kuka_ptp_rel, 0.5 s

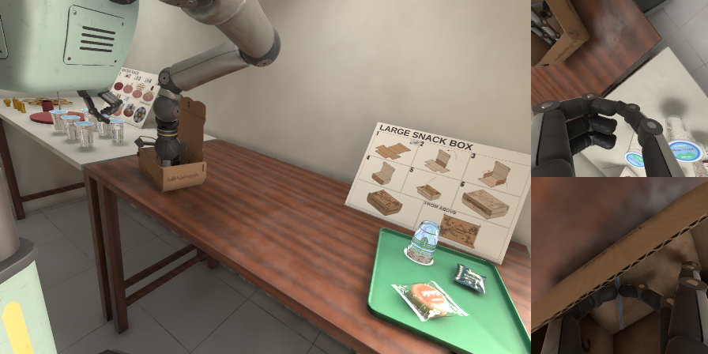R joints 80 11 -113 95 -62 -18 149, 457 -1 10, 10 5 -99, 92 39 11, 0, tips 0 -11 128, 23 90 139, 0 6 131, -23 88 141. L joints 100 60 -117 105 -53 4 63, 540 285 144, 16 -27 -95, -28 91 -30, 0, tips 0 0 145, 23 -11 108, 0 -11 108, -23 -11 108. Torso joints 799. Base. Camera -305 -440 400, 91 14 -38, 20 -97 13

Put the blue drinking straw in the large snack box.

R: GRIP(6.3)
R: SET_thumb({thumb_x 0.0, thumb_y -7.0, thumb_z 1.8})
R: SET_index({index_x 0.0, index_y 2.7, index_z -2.5})
R: SET_middle({middle_x 0.0, middle_y 8.7, middle_z 1.8})
R: SET_ring({ring_x 0.0, ring_y 2.7, ring_z -1.2})
